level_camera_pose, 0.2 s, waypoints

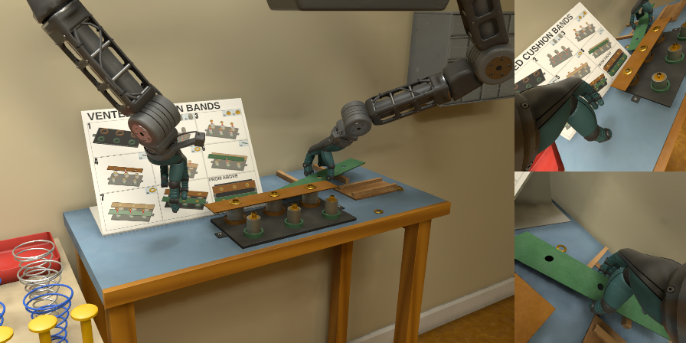R 181 471 1379, -1 100 3, -65 -2 76, 48, tips 15 14 124, 24 78 125, 6 76 125, -10 41 61. L -169 391 1001, 1 100 0, 0 0 -100, 51, tips 15 -14 125, 24 -80 125, 7 -80 125, -10 -40 66. Base. Camera 500, 0 31 95, 100 0 0
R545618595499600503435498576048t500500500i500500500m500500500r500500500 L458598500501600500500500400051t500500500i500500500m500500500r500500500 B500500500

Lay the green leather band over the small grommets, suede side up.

R545613595499600503435498576045t501501500i500497500m500498500r500499500 L458598500501600500501500400052t500501500r500500499
